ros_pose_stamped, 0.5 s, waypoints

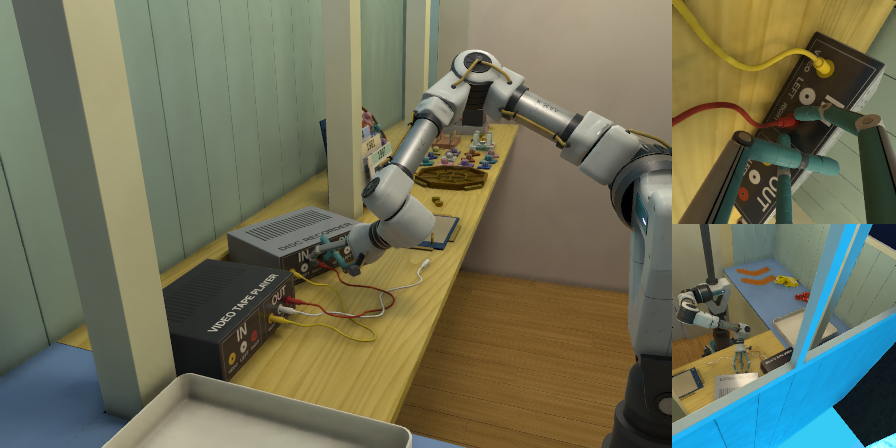R 671 -114 40, 76 -34 -56, 51 -23 83, 48, tips 0 52 156, 17 9 199, -17 10 199. Camera 237 888 553, 35 -87 -36, -93 -36 -3
pose: {position: {x: 0.6713, y: -0.1142, z: 0.0400}, orientation: {x: 0.742, y: 0.479, z: 0.256, w: 0.393}}
gripper: {position: 0.0482}
thumb: {thumb_x: 0.0000, thumb_y: 0.0518, thumb_z: 0.1559}
index: {index_x: 0.0174, index_y: 0.0095, index_z: 0.1994}
middle: {middle_x: -0.0173, middle_y: 0.0098, middle_z: 0.1991}

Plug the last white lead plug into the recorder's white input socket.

pose: {position: {x: 0.6465, y: -0.1194, z: 0.0669}, orientation: {x: 0.784, y: 0.410, z: 0.215, w: 0.414}}
gripper: {position: 0.0484}
thumb: {thumb_x: 0.0000, thumb_y: 0.0517, thumb_z: 0.1566}
index: {index_x: 0.0172, index_y: 0.0095, index_z: 0.1994}
middle: {middle_x: -0.0175, middle_y: 0.0090, middle_z: 0.1992}
